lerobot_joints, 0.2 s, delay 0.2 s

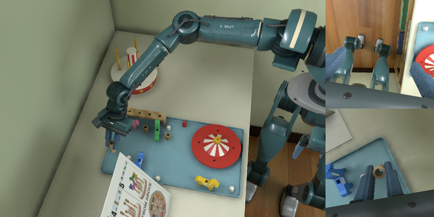R joints 80 82 -102 62 -71 46 -25, 450 -662 881, 41 -3 -91, -3 -100 2, 18. L joints 100 8 -86 102 -79 94 -85, 349 -47 1060, 0 0 -100, 0 -100 0, 110. Torso joints 414. Base. Camera 877 -272 1870, -53 -24 -82, -40 91 -1
{"right_j1.pos": 79.7, "right_j2.pos": 82.2, "right_j3.pos": -102.5, "right_j4.pos": 62.3, "right_j5.pos": -70.7, "right_j6.pos": 46.5, "right_j7.pos": -25.2, "right_grip.pos": 16, "left_j1.pos": 100.4, "left_j2.pos": 8.1, "left_j3.pos": -85.6, "left_j4.pos": 102.1, "left_j5.pos": -78.7, "left_j6.pos": 93.5, "left_j7.pos": -85.3, "left_grip.pos": 100, "t1.pos": 413.9, "forward.pos": 0.0, "left.pos": 0.0, "turn_left.pos": 0.0}

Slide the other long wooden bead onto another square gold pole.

{"right_j1.pos": 82.6, "right_j2.pos": 90.9, "right_j3.pos": -101.0, "right_j4.pos": 73.2, "right_j5.pos": -82.1, "right_j6.pos": 48.0, "right_j7.pos": -7.4, "right_grip.pos": 0, "left_j1.pos": 100.4, "left_j2.pos": 8.1, "left_j3.pos": -85.6, "left_j4.pos": 102.2, "left_j5.pos": -78.7, "left_j6.pos": 93.5, "left_j7.pos": -85.2, "left_grip.pos": 100, "t1.pos": 414.0, "forward.pos": 0.0, "left.pos": -0.1, "turn_left.pos": 0.0}
